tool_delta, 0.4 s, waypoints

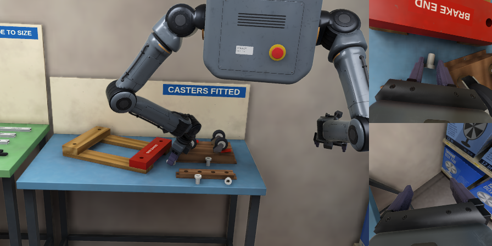R 638 602 1485, 39 65 65, 88 -4 -48, 94. L -18 736 1567, -33 90 29, 41 -14 90, 34. Base. Camera 761, 2 34 94, 100 -5 0

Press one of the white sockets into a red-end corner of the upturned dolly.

R500500500 L501500498500500500466
